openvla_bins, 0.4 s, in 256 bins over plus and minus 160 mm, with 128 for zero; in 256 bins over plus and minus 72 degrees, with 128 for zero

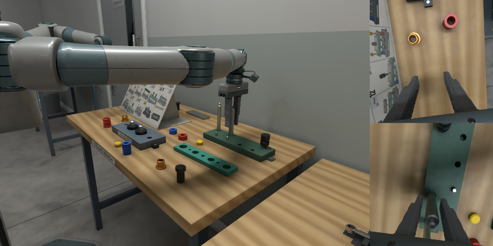R 194 0 970, 0 95 33, -77 21 -60, 36. L -407 -152 1245, 0 94 33, -77 21 -60, 52. Base. Camera 399, 0 -94 -33

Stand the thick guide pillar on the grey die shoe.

129 128 128 129 128 128 0 128 128 128 128 128 128 103 128 128 128
